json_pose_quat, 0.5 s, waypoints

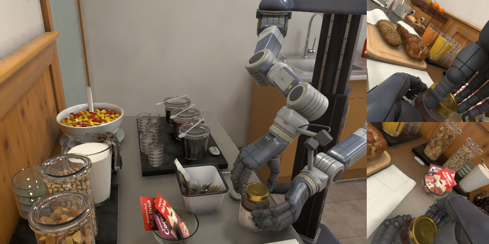R 685 10 97, -1 1 -100, 78 -63 -1, 51, tips 15 15 124, 21 82 125, 3 80 125, -12 76 122, -27 77 109. L 687 11 56, 51 -82 -26, -85 -53 0, 61, tips 15 -7 124, 21 -83 125, 4 -84 125, -12 -85 121, -28 -80 109. Camera 1286 214 546, -75 -52 -41, -57 82 0
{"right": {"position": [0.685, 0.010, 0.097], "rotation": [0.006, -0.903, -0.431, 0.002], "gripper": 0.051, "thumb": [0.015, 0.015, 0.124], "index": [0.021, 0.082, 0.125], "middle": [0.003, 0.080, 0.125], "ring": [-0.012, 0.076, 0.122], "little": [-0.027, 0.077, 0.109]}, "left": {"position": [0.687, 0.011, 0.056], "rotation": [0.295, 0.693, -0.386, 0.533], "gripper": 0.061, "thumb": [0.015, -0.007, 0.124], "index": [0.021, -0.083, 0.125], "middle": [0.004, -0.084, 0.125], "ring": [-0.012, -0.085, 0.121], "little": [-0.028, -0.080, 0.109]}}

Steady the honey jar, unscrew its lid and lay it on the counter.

{"right": {"position": [0.686, 0.009, 0.099], "rotation": [0.002, -0.746, -0.666, 0.001], "gripper": 0.036, "thumb": [0.018, 0.055, 0.111], "index": [0.020, 0.056, 0.120], "middle": [0.005, 0.064, 0.122], "ring": [-0.012, 0.073, 0.122], "little": [-0.027, 0.074, 0.109]}, "left": {"rotation": [0.296, 0.693, -0.385, 0.533], "gripper": 0.046, "thumb": [0.016, -0.049, 0.115], "index": [0.021, -0.061, 0.121], "middle": [0.005, -0.069, 0.123], "ring": [-0.012, -0.077, 0.121], "little": [-0.027, -0.080, 0.109]}}
